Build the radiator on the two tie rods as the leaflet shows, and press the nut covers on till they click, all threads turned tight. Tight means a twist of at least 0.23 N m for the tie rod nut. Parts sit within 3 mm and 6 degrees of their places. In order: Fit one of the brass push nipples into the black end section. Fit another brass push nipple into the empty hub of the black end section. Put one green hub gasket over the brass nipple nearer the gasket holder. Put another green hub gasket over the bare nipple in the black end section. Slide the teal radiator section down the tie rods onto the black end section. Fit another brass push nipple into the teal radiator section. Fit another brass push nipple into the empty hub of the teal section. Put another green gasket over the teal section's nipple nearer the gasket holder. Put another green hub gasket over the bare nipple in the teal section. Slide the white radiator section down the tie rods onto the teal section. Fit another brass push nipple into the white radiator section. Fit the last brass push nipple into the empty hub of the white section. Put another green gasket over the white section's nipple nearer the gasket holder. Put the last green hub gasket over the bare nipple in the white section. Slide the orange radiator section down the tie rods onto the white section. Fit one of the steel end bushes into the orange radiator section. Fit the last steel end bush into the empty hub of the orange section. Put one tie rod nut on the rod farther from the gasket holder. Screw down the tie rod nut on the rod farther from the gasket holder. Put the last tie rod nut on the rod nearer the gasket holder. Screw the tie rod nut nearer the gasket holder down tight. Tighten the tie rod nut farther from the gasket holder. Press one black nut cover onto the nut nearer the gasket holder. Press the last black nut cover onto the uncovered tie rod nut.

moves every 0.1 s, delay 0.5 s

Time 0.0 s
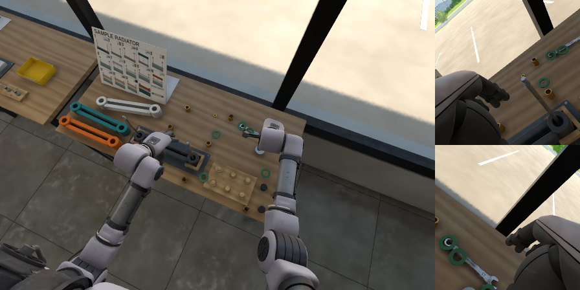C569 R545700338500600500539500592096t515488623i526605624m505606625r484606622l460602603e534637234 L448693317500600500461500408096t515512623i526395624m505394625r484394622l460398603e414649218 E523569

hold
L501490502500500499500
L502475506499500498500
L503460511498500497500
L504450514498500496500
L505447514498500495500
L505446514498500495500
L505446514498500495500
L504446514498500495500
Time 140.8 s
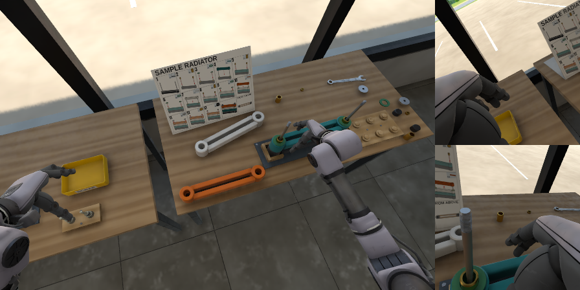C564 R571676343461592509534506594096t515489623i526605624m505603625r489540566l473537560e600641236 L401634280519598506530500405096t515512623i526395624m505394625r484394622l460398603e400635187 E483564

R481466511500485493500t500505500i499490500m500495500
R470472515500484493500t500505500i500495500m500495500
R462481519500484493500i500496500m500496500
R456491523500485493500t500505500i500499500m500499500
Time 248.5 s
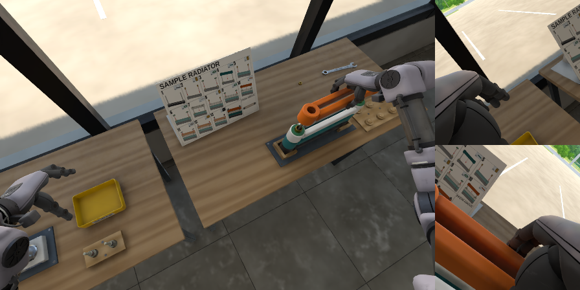C564 R605649366500600500452500588050t515514624i523580625m505579625r488543555l472540550e617613266 L401634280519598506530500405096t515512623i526395624m505394625r484394622l460398603e400635187 E483564

R500509501
R500508501
hold
hold
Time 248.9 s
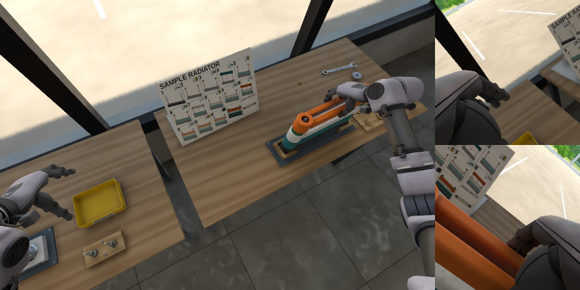C564 R605662366500600500452500588050t515514624i523580625m505579625r488543555l472540550e613619265 L401634280519598506530500405096t515512623i526395624m505394625r484394622l460398603e400635187 E483564

R500499500
hold
hold
R501498500
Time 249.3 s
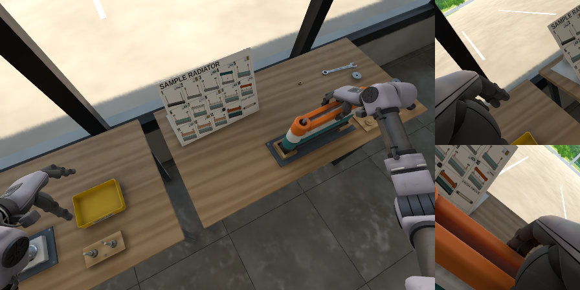C564 R605666366500600500453500588050t515514624i523579625m505579625r488543555l472540550e611620265 L401634280519598506530500405096t515512623i526395624m505394625r484394622l460398603e400635187 E483564

R501496501
R502495501
R502494502
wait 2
R500500500
R500502501
R500502501
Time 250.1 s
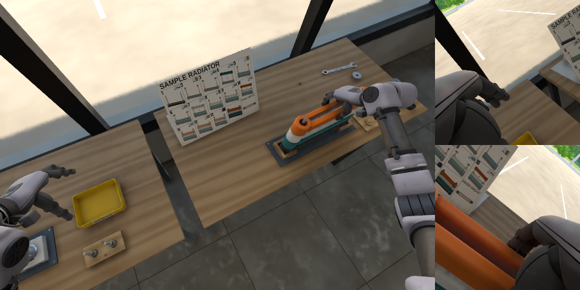C564 R606666366500600500453500588050t515514624i523579625m505579625r488543555l472540550e611620265 L401634280519598506530500405096t515512623i526395624m505394625r484394622l460398603e400635187 E483564

R500499501
R500499500500501500500
hold
hold
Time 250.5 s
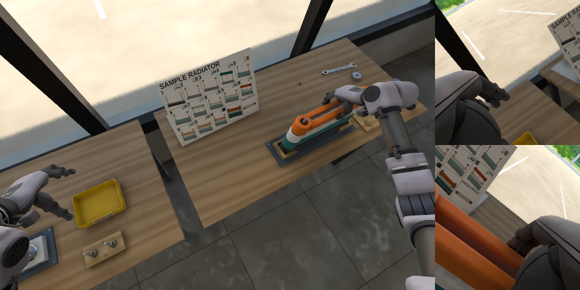C564 R606666366500600500453500588050t515514624i523579625m505579625r488543555l472540550e611620266 L401634280519598506530500405096t515512623i526395624m505394625r484394622l460398603e400635187 E483564

R500500500t502525495i499487498m500487496
Rt501509499i500496500m500495499
Rt500499500i500501500m500501500
hold
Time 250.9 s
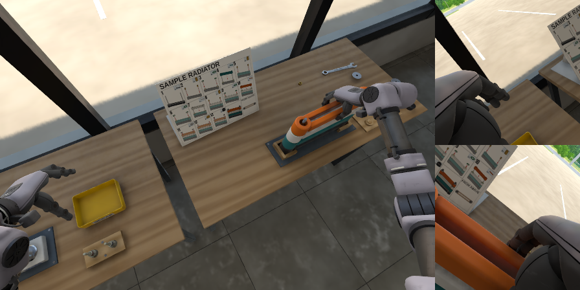C564 R606666366500600500453500588050t515514624i523579625m505579625r488543555l472540550e611620266 L401634280519598506530500405096t515512623i526395624m505394625r484394622l460398603e400635187 E483564

Ri500501500m500501500
Rt500500499i500501500m500501500
Rt500498500i500503500m500503500
Rt500493500i501506500m500506500r500499503l500499503
Rr500499505l501498505
Rt501497500m500503500r500499505l501498506
Rt501500500i500499500m500499500r500499506l500499505
Rt500501500m500499500r500499505l500500504
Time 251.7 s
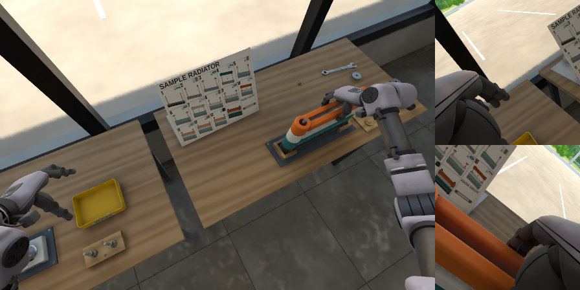C564 R606666366500600500453500588055t514512624i524582625m505582625r488543555l472540550e611620265 L401634280519598506530500405096t515512623i526395624m505394625r484394622l460398603e400635187 E483564

Rt500501500i500499500r500499504l500500502
R500499500
R500498500r500500501
R500494500l500500501
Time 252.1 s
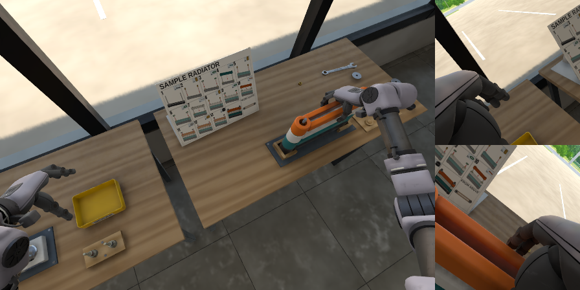C564 R606666366500600500453500588066t515506624i524587625m505587625r489541562l473538557e611620265 L401634280519598506530500405096t515512623i526395624m505394625r484394622l460398603e400635187 E483564

R500489500
R500478500
R499467500500499500500t500502500i500498500m500498500
R493459499500498500500t500508500i500496500m500496500l500500499
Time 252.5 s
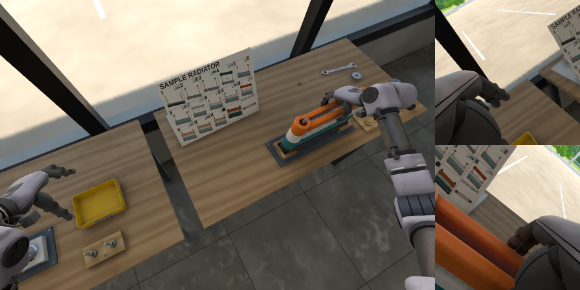C564 R606666366500600500453500588065t515507624i524586625m505586625r489540565l473538559e611620265 L401634280519598506530500405096t515512623i526395624m505394625r484394622l460398603e400635187 E483564

R485457497500496500500t500502500i500499500m500499500l500499500
R481462496500495500500
R482469496500495500500i500501500m500501500
R488482498
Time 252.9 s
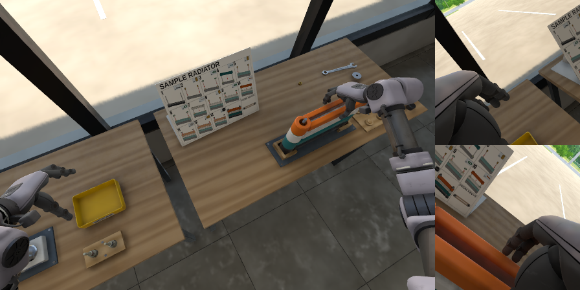C564 R606660366500600500453500588064t515507624i524586625m505586625r489540566l473538560e613619265 L401634280519598506530500405096t515512623i526395624m505394625r484394622l460398603e400635187 E483564

hold
hold
hold
hold
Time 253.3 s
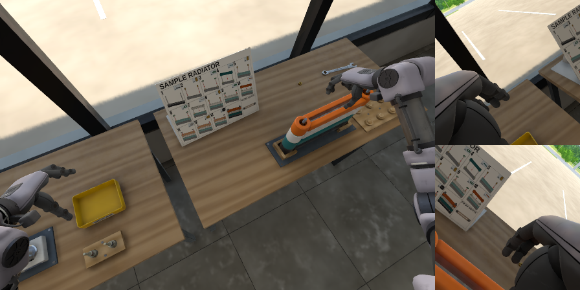C564 R600643365501600500448500586059t515510624i524584625m505584625r489540566l473537560e617614266 L401634280519598506530500405096t515512623i526395624m505394625r484394622l460398603e400635187 E483564

hold
hold
R499500500
hold
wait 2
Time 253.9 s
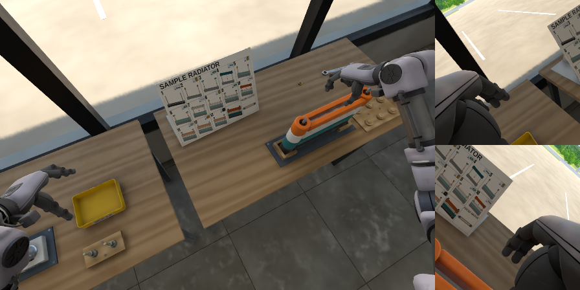C564 R598640365500600500447500585060t515509624i524584625m505584625r489540566l473537560e617613267 L401634280519598506530500405096t515512623i526395624m505394625r484394622l460398603e400635187 E483564

B500499500
B500495501
B501488502
B501481503
B501474503
B501468504
R501500500 B502462505
